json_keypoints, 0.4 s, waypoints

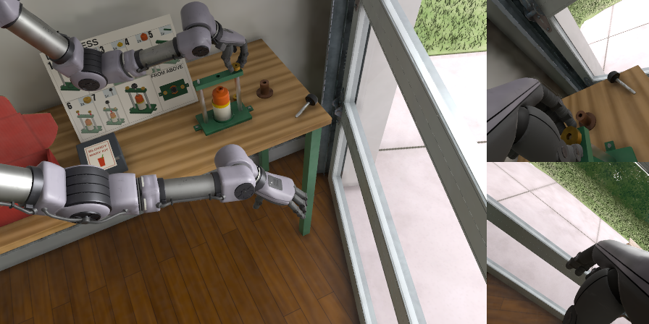R 622 23 64, 0 0 -100, 100 0 0, 96, tips 15 -12 123, 26 105 124, 5 106 125, -16 106 122, -40 102 103. L 532 447 199, 0 0 -100, -77 -64 0, 20, tips 15 -29 124, 22 -64 126, 5 -64 125, -12 -41 58, -27 -38 54. Base. Camera 566 -571 961, -3 64 -77, 100 -4 -7
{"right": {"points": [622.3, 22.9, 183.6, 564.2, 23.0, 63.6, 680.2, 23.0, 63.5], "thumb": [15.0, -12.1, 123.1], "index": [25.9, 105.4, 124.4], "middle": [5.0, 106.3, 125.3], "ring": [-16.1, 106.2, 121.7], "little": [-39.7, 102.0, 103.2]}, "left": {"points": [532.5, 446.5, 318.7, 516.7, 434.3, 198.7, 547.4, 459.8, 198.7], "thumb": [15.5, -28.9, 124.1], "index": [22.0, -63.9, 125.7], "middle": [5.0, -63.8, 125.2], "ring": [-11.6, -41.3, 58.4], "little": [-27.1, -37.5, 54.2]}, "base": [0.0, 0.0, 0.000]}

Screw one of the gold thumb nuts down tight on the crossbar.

{"right": {"points": [622.0, 23.3, 183.5, 563.9, 23.3, 63.5, 679.9, 23.3, 63.5]}, "left": {"points": [531.8, 447.9, 318.2, 518.5, 448.9, 198.3, 544.2, 446.3, 198.2], "thumb": [16.4, -44.7, 119.1], "index": [21.0, -54.2, 122.7], "middle": [5.0, -56.0, 122.3], "ring": [-11.6, -42.7, 55.8], "little": [-27.3, -39.3, 50.9]}, "base": [0.6, 0.1, 0.000]}
